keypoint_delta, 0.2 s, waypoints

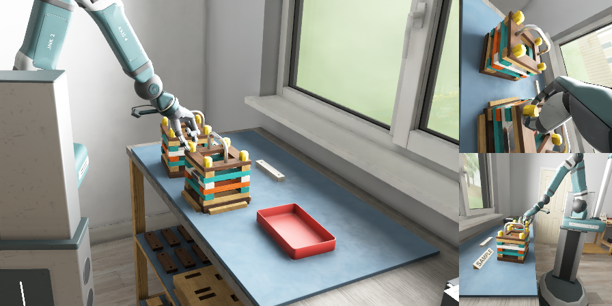R -99 538 1355, 34 92 -18, 48 0 88, 14, tips 16 26 124, 17 66 124, 6 43 71. Base. Camera 714, 1 38 92, 100 -3 0

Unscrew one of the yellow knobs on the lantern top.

R516495496468510514472509501t500501500i500500500m500500500 B500500500
